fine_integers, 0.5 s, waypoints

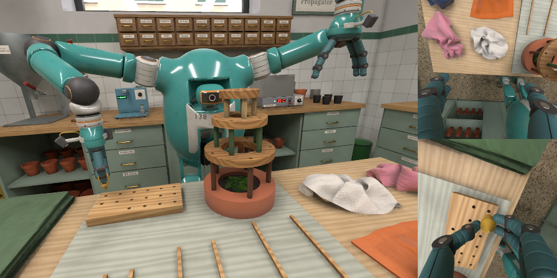R 344 -364 904, 0 1 -100, -94 -35 0, 20, tips 0 -19 146, 12 18 146, -12 18 147. L 370 337 1158, 0 0 -100, 0 -100 0, 126, tips 0 75 145, 12 -74 147, -12 -74 147. Base. Camera 900 -151 1160, -94 17 -30, 19 98 -4
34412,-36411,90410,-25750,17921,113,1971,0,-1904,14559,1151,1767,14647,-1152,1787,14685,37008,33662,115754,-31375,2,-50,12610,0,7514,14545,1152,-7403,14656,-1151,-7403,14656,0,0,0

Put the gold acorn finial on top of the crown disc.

36600,-22919,102774,-25760,17925,133,483,0,-1307,14320,1152,1446,14562,-1152,1280,14508,37020,33673,115738,-31375,3,-48,12610,0,7514,14545,1151,-7403,14656,-1152,-7404,14656,-8,0,1
